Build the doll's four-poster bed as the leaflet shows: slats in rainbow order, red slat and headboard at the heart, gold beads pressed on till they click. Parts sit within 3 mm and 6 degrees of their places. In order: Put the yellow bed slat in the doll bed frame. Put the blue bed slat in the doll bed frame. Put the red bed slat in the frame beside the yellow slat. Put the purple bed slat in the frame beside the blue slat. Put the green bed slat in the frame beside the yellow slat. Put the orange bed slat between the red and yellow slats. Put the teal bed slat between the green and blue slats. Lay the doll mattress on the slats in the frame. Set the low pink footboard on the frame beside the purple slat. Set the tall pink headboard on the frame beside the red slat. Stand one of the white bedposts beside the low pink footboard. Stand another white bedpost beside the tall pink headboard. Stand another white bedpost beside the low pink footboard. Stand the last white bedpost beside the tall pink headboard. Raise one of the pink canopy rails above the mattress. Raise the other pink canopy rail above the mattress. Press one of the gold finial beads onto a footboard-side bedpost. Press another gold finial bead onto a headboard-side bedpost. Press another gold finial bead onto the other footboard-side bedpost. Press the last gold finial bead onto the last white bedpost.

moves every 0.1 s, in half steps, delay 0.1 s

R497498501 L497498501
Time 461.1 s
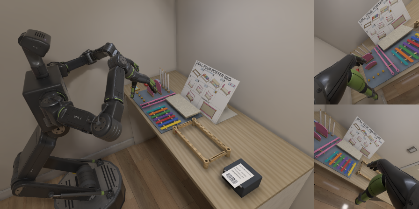C535 R469630464499600500589501546096t515488623i521606624m504606625r487607622l472604602e442618385 L439646556499600500411499455096t515512623i521394624m504394625r487393622l472396602e363626591

B502498498
B507492494
B514483487
B520475481
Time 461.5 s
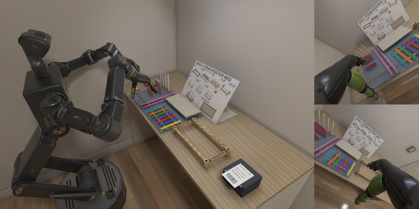C535 R470629462500600500589500545096t515488623i521606624m504606625r487607622l472604602e443618384 L442646554500600499410499456096t515512623i521394624m504394625r487393622l472396602e366626590

B526468475
B531461470
B535455466
R499498497 B537452463
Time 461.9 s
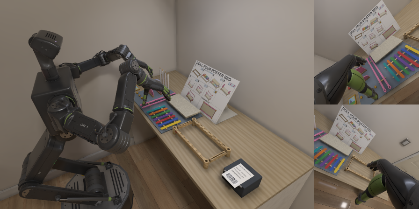C535 R488630443499600500593501537096t515488623i521606624m504606625r487607622l472604602e452618369 L467646537499600500407499463096t515512623i521394624m504394625r487393622l472396602e391626581

B539450462
B540448461
B540448461
B539450462
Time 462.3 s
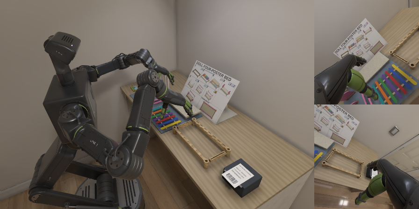C535 R510630412499600500596501526096t515488623i521606624m504606625r487607622l472604602e465618344 L500647508499600500403499475096t515512623i521394624m504394625r487393622l472396602e429626561

B536454464
B533458467
B529464472
B524470477
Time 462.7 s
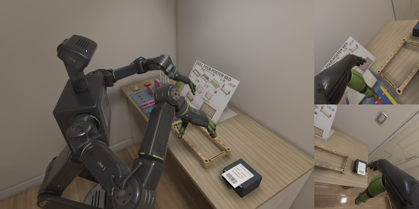C535 R525630383499600500599501516096t515488623i521606624m504606625r487607622l472604602e474618319 L526646479499600500401499485096t515512623i521394624m504394625r487393622l472396602e462626539

L496498504 B518478483
B511486489
B505494495
hold
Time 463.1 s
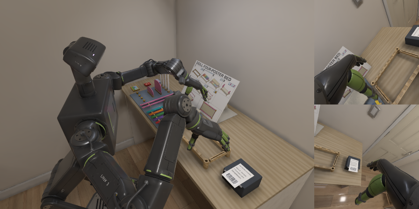C535 R531630370499600501599501511096t515488623i521606624m504606625r487607622l472604602e478617306 L536647465499600500401499490096t515512623i521394624m504394625r487393622l472396602e477626527

hold
hold
hold
hold
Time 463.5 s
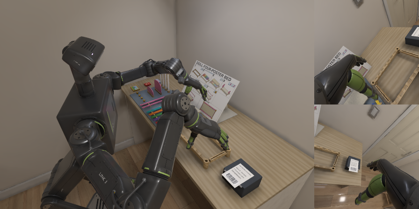C535 R531630371499600500599501511096t515488623i521606624m504606625r487607622l472604602e478618306 L535646466499600500401499490096t515512623i521394624m504394625r487393622l472396602e478626527

hold
hold
hold
E507500
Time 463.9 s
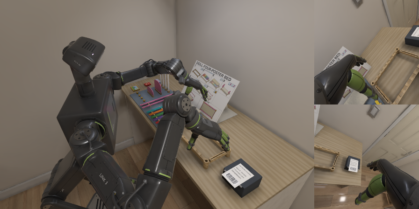C535 R531630370499600500599501511096t515488623i521606624m504606625r487607622l472604602e478618306 L536646466499600500401499490096t515512623i521394624m504394625r487393622l472396602e478626526

E529502
E560504
E584505
E588505
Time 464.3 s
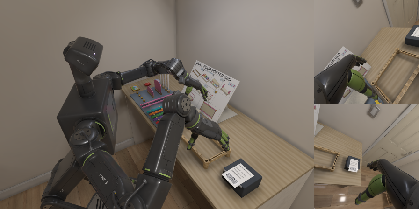C535 R531630370499600500599501511096t515488623i521606624m504606625r487607622l472604602e478618306 L536646466499600500401499490096t515512623i521394624m504394625r487393622l472396602e478626526

E571504
hold
hold
hold
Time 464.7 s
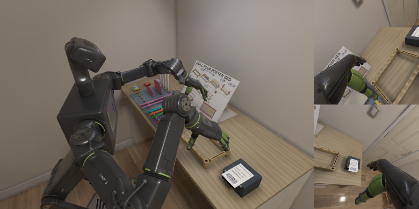C535 R531630370499600500599501511096t515488623i521606624m504606625r487607622l472604602e478618306 L536646466499600500401499490096t515512623i521394624m504394625r487393622l472396602e478626526

hold
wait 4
Li501500500r500507501l500501501
Li502500500m501500500r500533498l502518507
Lm502500500r502562474l505549500
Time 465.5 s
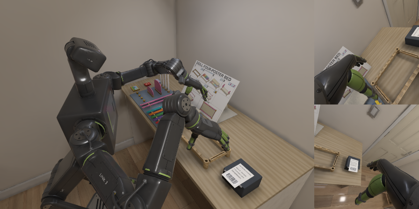C535 R531630370499600500599501511096t515488623i521606624m504606625r487607622l472604602e478618306 L536646466499600500401499490096t515512623i522395624m504394625r488397622l472397603e478626526

Li502500500r502556453l507563474
Lr503532452l505544454
Ll503517458
Lr500501490
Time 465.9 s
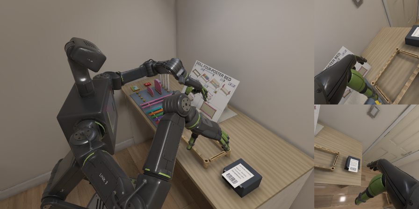C535 R531630370499600500599501511096t515488623i521606624m504606625r487607622l472604602e478618306 L536646466499600500401499490096t515512623i524395624m506394625r490460575l478462572e478626526

Ll501500497
R498502499502500501500 L496498503500502500500t500490501i500514501m500511500r500499496l500499498
R499512497507498504500 L490498506500508500500t500488501i500515501m500512500
R499522493515498506500 L481508510500518500500t500487501i500513500m500512500
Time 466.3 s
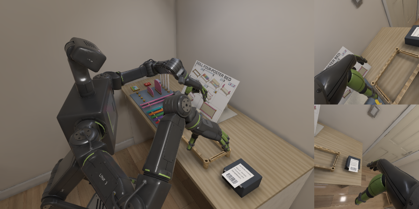C535 R531631370499600502599501511096t515488623i521606624m504606625r487607622l472604602e477618306 L535646466499600500400499491091t515507624i524403626m506399625r490460568l479461561e478626527

R498532490522498510500 L473530517500528500500t500488500i500511500m500512500
R498540487528496511500 L468548521500532500500t500487500i500512500m500512500
R498546487532496513500 L465554522498536499500t500488500i500512500m500512500
R499548486532496513500 L463556523498536499500t500488500i500512500m500512500
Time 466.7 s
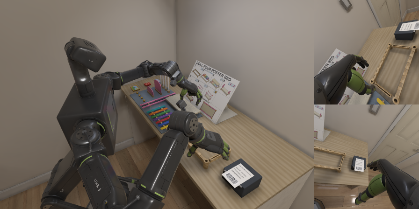C535 R531639368491598520599507515096t515488623i521606624m504606625r487607622l472604602e470622300 L530654470499600501401499512059t515491624i524419626m506415625r490460567l478460560e471630534

R501550485532496513500 L464556524500536500500t500489500i500512500m500512500
R501550485534496513500 L465554522500536500500t500490500i500512500m500512500
R500552484534496513500 L465554522500536500500t500491500i500506500m500512500
R499552486532496513500 L465554522500536500500t500491500i500504500m500505500
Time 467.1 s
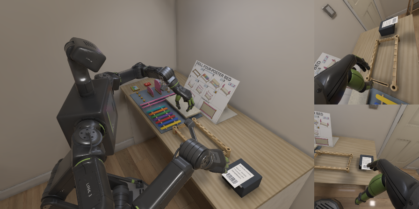C535 R531648366481590540597512520096t515488623i521606624m504606625r487607622l472604602e460626295 L523665474500600501407500536035t515480624i524431626m506428625r490460567l478460560e458636543

R499552486531496514500 L463556523500538500500t500497500i500502500m500504500
R500548487531496514500 L463556523500538500500t500496500
R499542488526498511500 L465556522499536502500t500497499i500503499m500504499r500500499
R498534490520498509500 L465556522499536502500t500498500i500501500m500501500
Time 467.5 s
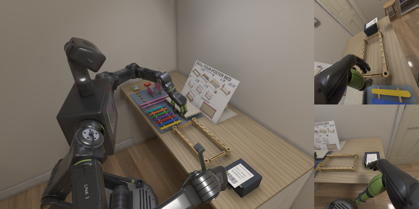C535 R531660364469572562595517527096t515488623i521606624m504606625r487607622l472604602e455629293 L515679479500600501423499564022t515472625i524436626m506435626r490460567l478460560e446638548

R499522493515498506500 L465554522498536499500i500499500
R499512497510500503500 L465552522498536499500i500499500
R498504499 L468550521500534500500
L474544518501528498500
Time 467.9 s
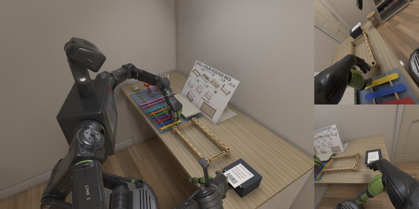C535 R531665363466565568594518530096t515488623i521606624m504606625r487607622l472604602e454631293 L507691484500600500443500582020t515471624i524436625m506436625r490460566l478460560e438639551

L483538511500518500500
L488530505502508501500
hold
hold
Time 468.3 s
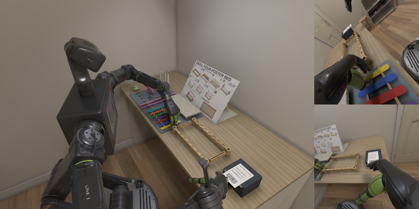C535 R531665363466565568594518530096t515488623i521606624m504606625r487607622l472604602e454631293 L504699486500600500453500588020t515471625i524436625m506436625r490460566l478460560e436641551

hold
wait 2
R496496503
L499496502
hold
